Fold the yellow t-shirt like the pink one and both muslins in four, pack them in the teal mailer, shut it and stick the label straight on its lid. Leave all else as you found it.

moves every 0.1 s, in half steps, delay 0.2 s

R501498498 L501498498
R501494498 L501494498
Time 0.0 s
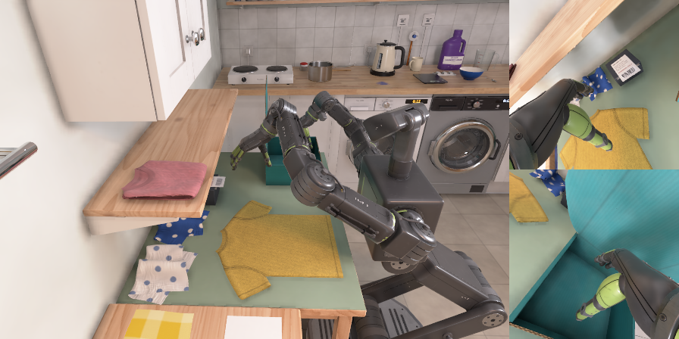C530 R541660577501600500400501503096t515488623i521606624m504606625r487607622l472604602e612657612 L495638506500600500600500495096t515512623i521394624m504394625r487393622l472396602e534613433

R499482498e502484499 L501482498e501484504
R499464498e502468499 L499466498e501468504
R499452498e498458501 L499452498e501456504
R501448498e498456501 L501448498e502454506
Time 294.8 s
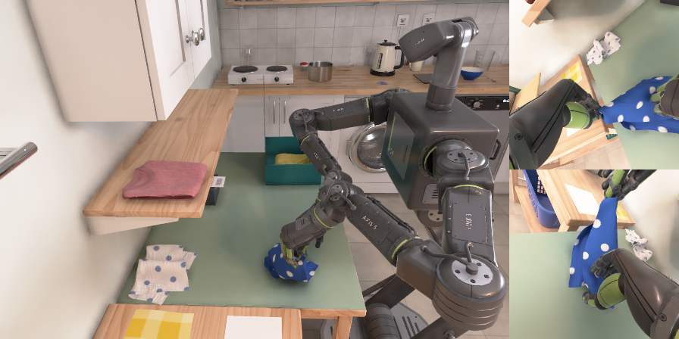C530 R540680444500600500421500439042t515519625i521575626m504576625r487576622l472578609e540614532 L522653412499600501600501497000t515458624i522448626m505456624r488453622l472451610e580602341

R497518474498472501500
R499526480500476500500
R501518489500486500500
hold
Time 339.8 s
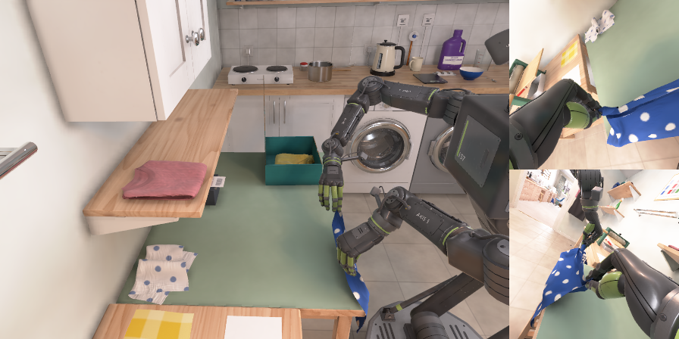C530 R564663472498587450480451415000t516542624i523552626m508549625r487546622l472549609e608596567 L558664415499600495600501510000t516457624i522447627m505457624r488453622l472451610e603599347

hold
hold
L501498498
hold
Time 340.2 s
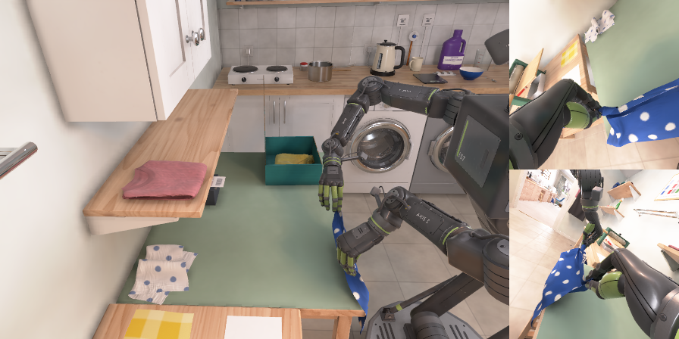C530 R564663472499587450480451415000t516542624i523552626m508549625r487546622l472549609e608596567 L558664415499600495600501510000t516457624i522447627m505457624r488453622l472451610e603599347

L502498499
hold
hold
hold
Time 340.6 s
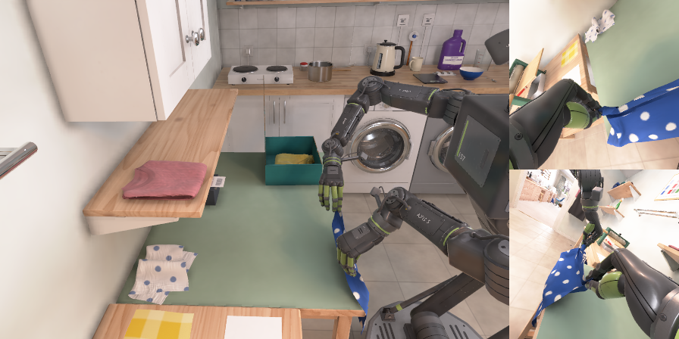C530 R564663472498587450480451415000t516542624i523552626m508549625r487546622l472549609e608596567 L558664415499600495599501510000t516457624i522447627m505457624r488453622l472451610e603599347

hold
hold
hold
hold
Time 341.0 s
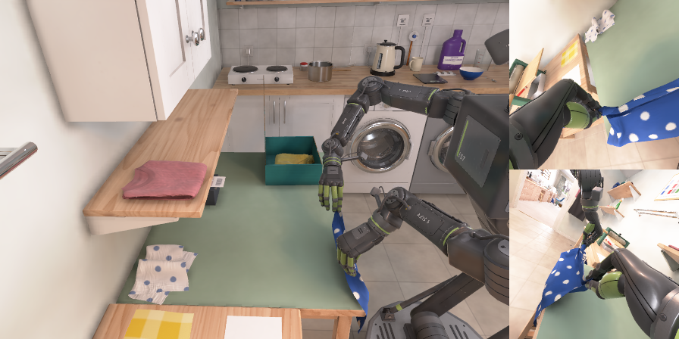C530 R564663472498587450480451415000t516542624i523552626m508549625r487546622l472549609e608596567 L558664415499600495600501510000t516457624i522447627m505457624r488453622l472451610e603599347

hold
hold
hold
hold
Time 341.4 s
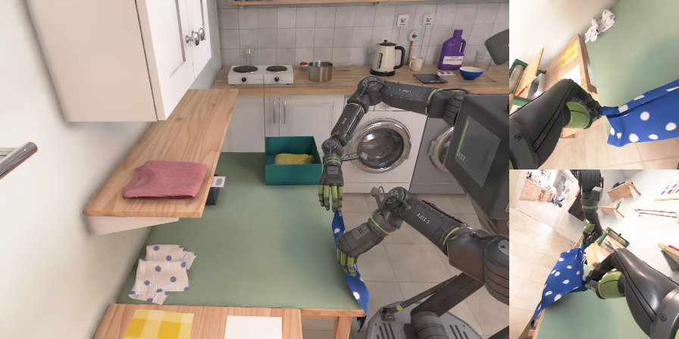C530 R564663472498587450480451415000t516542624i523552626m508549625r487546622l472549609e608596567 L558664415499600495600501510000t516457624i522447627m505457624r488453622l472451610e603599347

hold
hold
hold
hold
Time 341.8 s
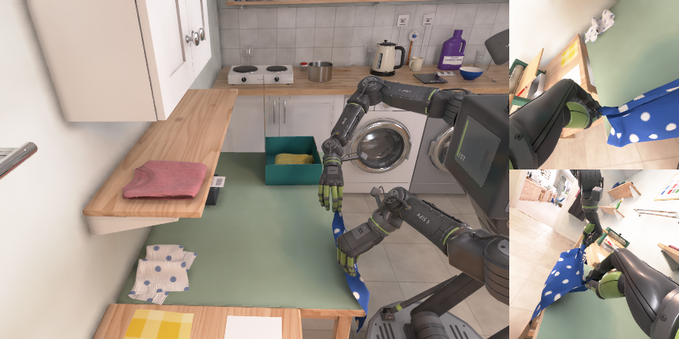C530 R564663472499587450480451415000t516542624i523552626m508549625r487546622l472549609e608596567 L558664415499600495600501510000t516457624i522447627m505457624r488453622l472451610e603599347

hold
hold
hold
hold
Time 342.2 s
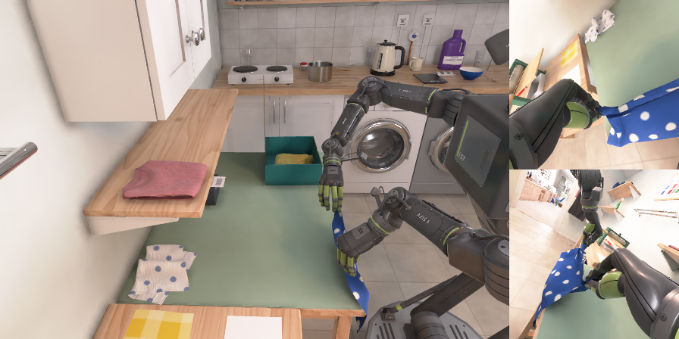C530 R564663472499587450480451415000t516542624i523552626m508549625r487546622l472549609e608596567 L558664415499600495600501510000t516457624i522447627m505457624r488453622l472451610e603599347

hold
hold
hold
hold
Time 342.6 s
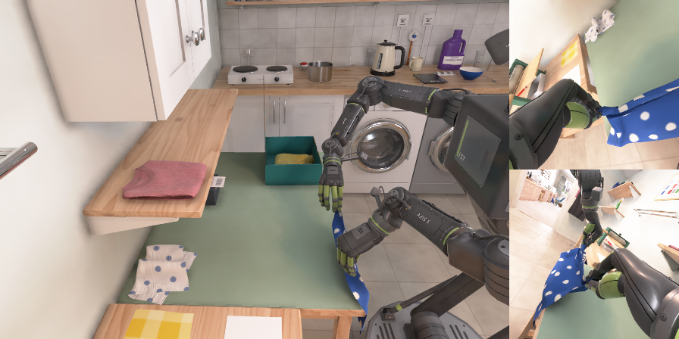C530 R564663472498587450480451415000t516542624i523552626m508549625r487546622l472549609e608596567 L558664415499600495600501510000t516457624i522447627m505457624r488453622l472451610e603599347

hold
hold
hold
R501498512501500502500 L499498513502502499500
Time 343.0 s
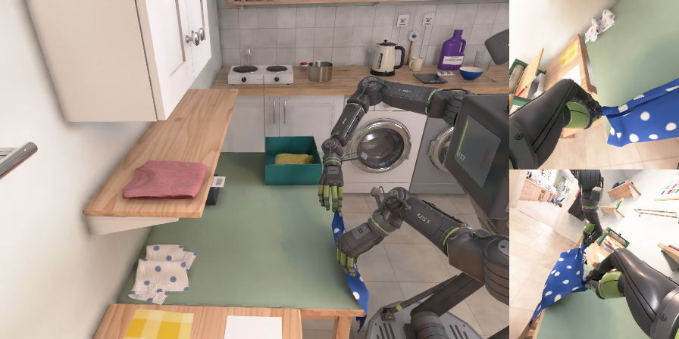C530 R564663472498587450480451415000t516542624i523552626m508549625r487546622l472549609e608596567 L558664415499600495600501510000t516457624i522447627m505457624r488453622l472451610e603599347

R499498525 L499498525502504499500
R496498532 L498498532502504499500e478496527
R494498531 L496498532502504499500
R487498520500502500500 L487496522502504499500
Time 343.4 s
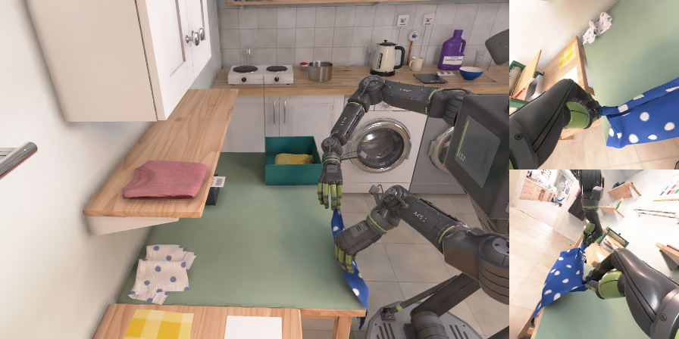C530 R563663475498587450480451415000t516542624i523552626m508549625r487546622l472549609e610596568 L557664418500600496600501508000t516457624i522447627m505457624r488453622l472451610e601599348

R480500510 L480498510502504499500
R476496502 L473496501
R473496499 L473496499502502499500
R471496500 L471496500502504499500
